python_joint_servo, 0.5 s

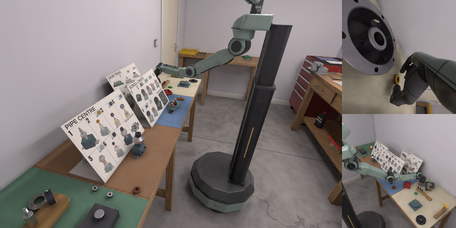R joints 19 50 41 -27 -47 -10, 830 -344 13, -6 -55 -83, 99 -16 3, 27, tips 22 24 129, 22 88 130, 8 53 90, -14 49 79. Torso joints 627. Base. Camera 95 1312 654, 28 -83 -49, -94 -33 3
arm.servo_j([0.323, 0.866, 0.714, -0.470, -0.825, -0.176])
arm.gripper.move(0.027)
arm.move_thumb(0.022, 0.024, 0.129)
arm.move_index(0.022, 0.088, 0.130)
arm.move_middle(0.008, 0.053, 0.090)
arm.move_ring(-0.014, 0.049, 0.079)
torso.move(0.627)
base.move(0.000, 0.000, 0.000)

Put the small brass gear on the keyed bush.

arm.servo_j([0.325, 0.869, 0.684, -0.474, -0.799, -0.161])
arm.move_index(0.023, 0.088, 0.130)
